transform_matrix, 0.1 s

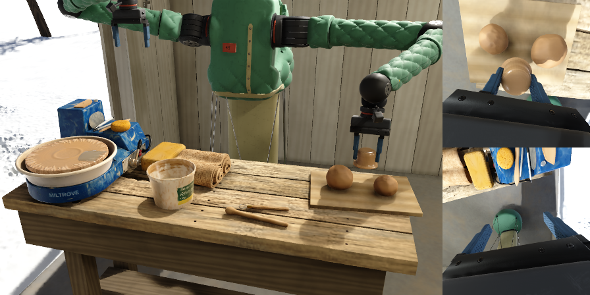R 570 -291 395, 0 0 -100, 0 -100 0, 110. L 717 551 96, 21 -2 -98, -8 -100 0, 53. Camera 1944 479 633, -88 -28 -39, -29 96 -3
right matrix: 1.000 0.000 -0.002 0.570 0.000 -1.000 -0.001 -0.291 -0.002 0.001 -1.000 0.395; gripper: 0.110
left matrix: 0.975 -0.082 0.206 0.717 -0.080 -0.997 -0.018 0.551 0.207 0.001 -0.978 0.096; gripper: 0.053

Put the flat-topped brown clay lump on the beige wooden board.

right matrix: 1.000 0.000 -0.001 0.570 0.000 -1.000 0.000 -0.291 -0.001 0.000 -1.000 0.395
left matrix: 0.975 -0.081 0.206 0.720 -0.080 -0.997 -0.017 0.551 0.207 0.001 -0.978 0.067; gripper: 0.050
